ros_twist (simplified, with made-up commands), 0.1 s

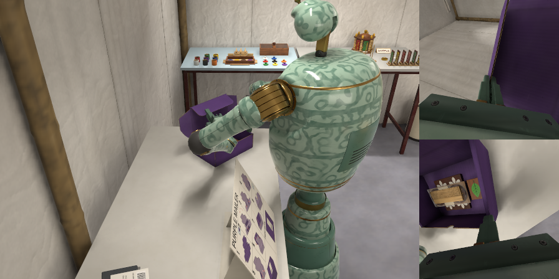R 466 -104 96, -2 27 -96, 7 -96 -27, 0. L 557 91 225, 92 -22 33, 34 2 -94, 2. Base. Camera -644 1022 982, 68 -53 -51, -63 -78 -3

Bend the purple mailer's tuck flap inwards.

right_twist: {linear: {x: 0.000, y: 0.000, z: 0.000}, angular: {x: 0.00, y: 0.00, z: 0.00}}
right_gripper: {position: 0.000}
left_twist: {linear: {x: -0.037, y: 0.000, z: 0.076}, angular: {x: -0.08, y: 1.26, z: -0.03}}
left_gripper: {position: 0.001}
cmd_vel: {linear: {x: 0.000, y: 0.000}, angular: {z: 0.00}}
